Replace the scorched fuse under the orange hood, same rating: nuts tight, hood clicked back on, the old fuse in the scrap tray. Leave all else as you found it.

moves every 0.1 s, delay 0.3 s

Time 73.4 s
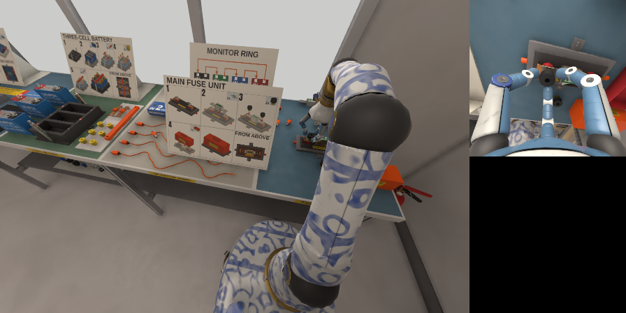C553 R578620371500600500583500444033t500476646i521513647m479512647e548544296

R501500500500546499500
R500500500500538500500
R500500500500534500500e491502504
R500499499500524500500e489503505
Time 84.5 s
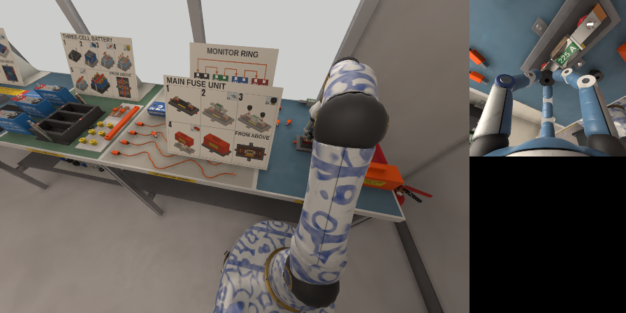C553 R578620371500600500507500400022t500480646i515509646m483510646e544545298

R500500499500443500500
R500499499499444501500i486493493
R500499499499443501500
R500500499500443500500i487494494
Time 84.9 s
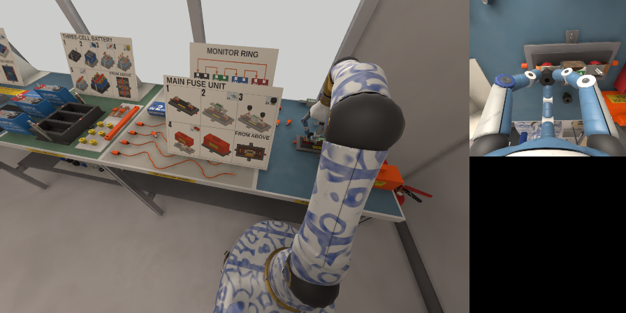C553 R578619371500600500580500440022t500480646i516508646m484510646e547545297

R500500499500443500500
R500499499499444501500
R500499499499444501500
R500500499500444500500i486492493
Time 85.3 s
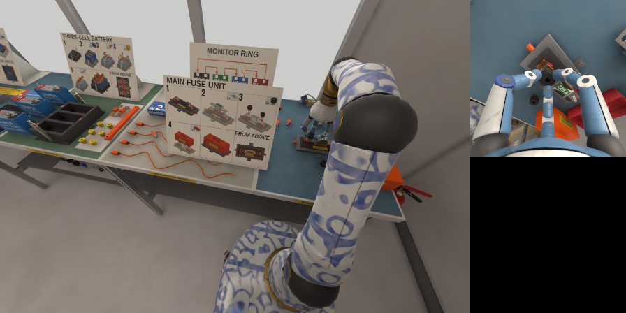C553 R578619371500600500597500522022t500480646i516509646m484510646e551544295

R500500499500443500500
R501499499499443500500
R501499499499443501500
R500500499499443501500i487493494
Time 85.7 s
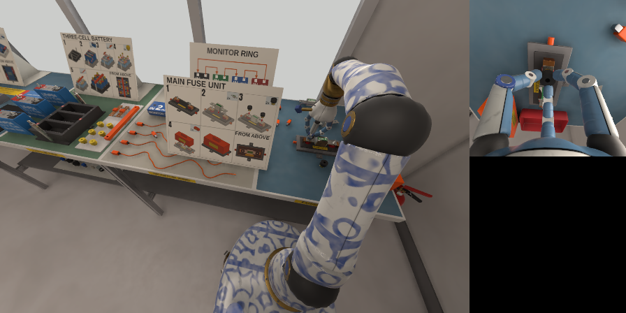C553 R578619371500600501547499588022t500481646i516509646m484510646e554544294

R500500500499443500500
R501499500500444500500
R501499500500443500500
R500500500500443500500
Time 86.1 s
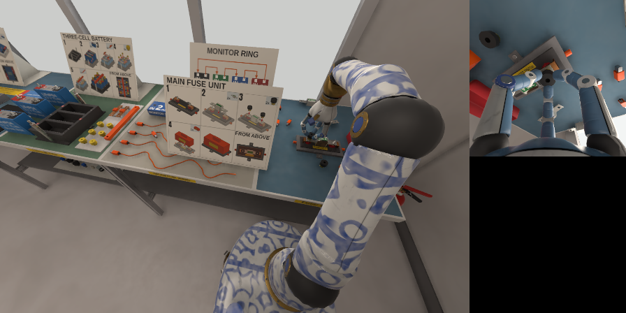C553 R578619371500600500463500593022t500481646i515509646m484510646e557544293

R500500500499443500500i486492493
R500499500499443500500
R500499500500443500500
R500500500500444501500
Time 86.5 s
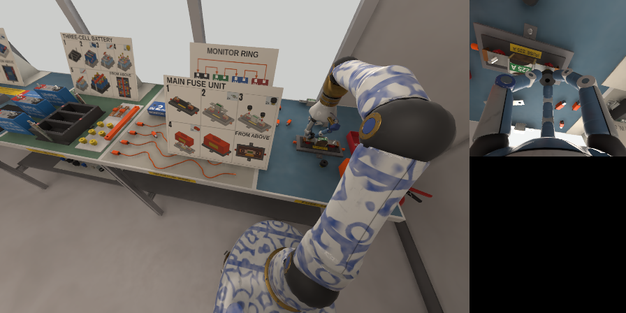C553 R578619371500600500406500533022t500480646i515509646m484510646e560544292

R500499500500443500500
R500499501500448500500
R500500500500459500500
R500500500500468500500t501510496i487494493m514491492
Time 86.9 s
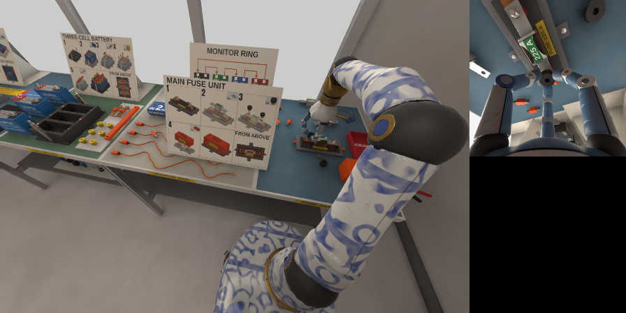C553 R578619371500600500413500450022t500480646i515509646m484510646e564545292

R499500500500471500500
R499500500500478500500e512504499
R500500500500490500500
hold
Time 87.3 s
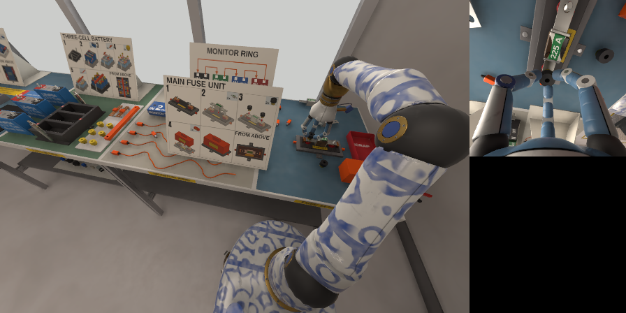C553 R578619371500600500461500408021t500480646i515508646m484510646e567545291

Rt501507497i490497496m510494495
Rt501507497
R499493500500507500500t501507497
R499483499500521500500t501507498
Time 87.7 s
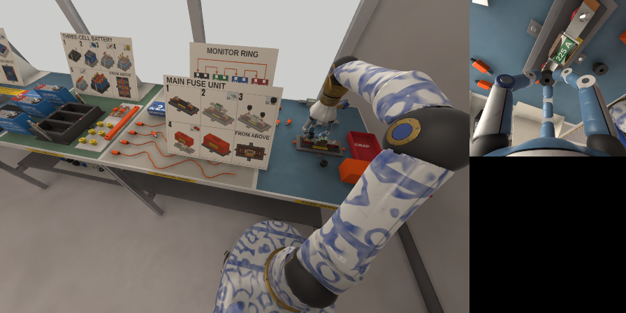C553 R578619371500600500481500402021t500480646i515508646m484510646e570546290

R498480494500535500500
R495487488500545500500t501508497i489495495m512493494
R492495482500549500500t501509496i488495494m513492493
R491499479500551500500t501510495i486494493m515491492
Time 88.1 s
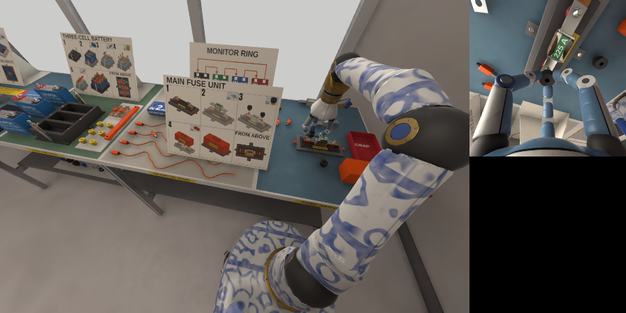C553 R578615371500600500466500406022t500480646i515509646m484510646e568545290

R491500479500551500500t501510495
R491500479500551500500t501510495
R491501479500551500500t501510496
R491503480500550500500
